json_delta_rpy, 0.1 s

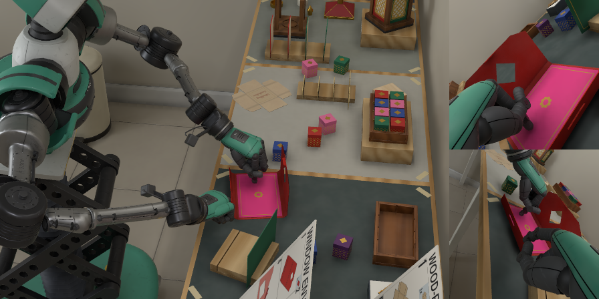R 437 -245 36, 12 18 -98, 57 79 21, 0, tips 33 78 95, 29 110 121, 6 40 64, -10 37 59, -22 37 54. L 529 -60 14, 23 -12 -97, -88 41 -26, 0, tips 36 -82 88, 17 -49 125, 6 -44 74, -10 -40 66, -22 -38 60. Base. Camera 507 -1488 1262, -3 78 -63, 100 2 -2

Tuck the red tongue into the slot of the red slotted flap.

{"right": {"position": {"x": 0.7, "y": -0.3, "z": -5.9}}}
